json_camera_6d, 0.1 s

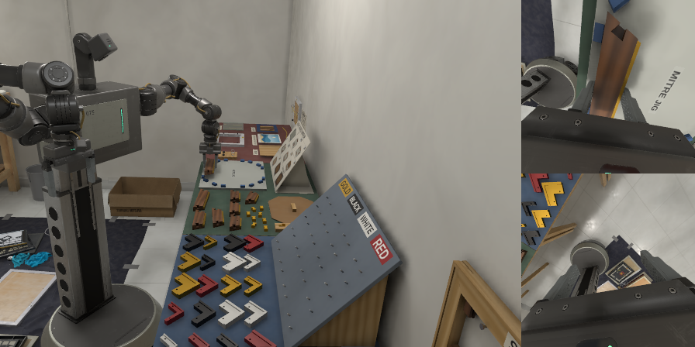R -511 30 1136, -5 93 37, -52 29 -80, 110. L -266 -43 2216, -5 93 37, 100 3 6, 47. Base. Camera 1643, 5 -93 -37
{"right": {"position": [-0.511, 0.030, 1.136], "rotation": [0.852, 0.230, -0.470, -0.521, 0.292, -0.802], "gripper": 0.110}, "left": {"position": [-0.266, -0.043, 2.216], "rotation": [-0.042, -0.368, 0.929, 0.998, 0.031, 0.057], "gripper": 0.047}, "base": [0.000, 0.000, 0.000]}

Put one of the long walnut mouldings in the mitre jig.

{"right": {"position": [-0.510, 0.031, 1.136], "rotation": [0.852, 0.231, -0.469, -0.521, 0.292, -0.802], "gripper": 0.110}, "left": {"position": [-0.267, -0.037, 2.221], "rotation": [-0.041, -0.372, 0.928, 0.998, 0.031, 0.056], "gripper": 0.039}, "base": [0.000, 0.000, 0.000]}
